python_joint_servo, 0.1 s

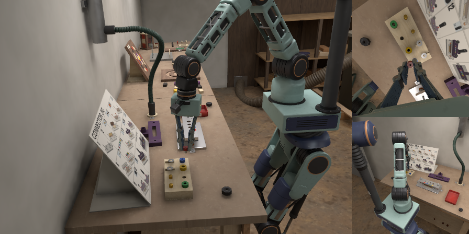R joints -27 31 5 100 -6 46 -41, 476 253 977, 5 0 -100, 97 -24 5, 17. Torso joints 398. Base. Camera 515 1208 1503, -1 -92 -40, -100 3 -5
arm.servo_j([-0.465, 0.546, 0.087, 1.749, -0.102, 0.808, -0.724])
arm.gripper.move(0.017)
torso.move(0.398)
base.move(0.000, 0.000, 0.000)

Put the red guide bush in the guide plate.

arm.servo_j([-0.379, 0.445, 0.097, 1.880, -0.132, 0.759, -0.869])
arm.gripper.move(0.010)
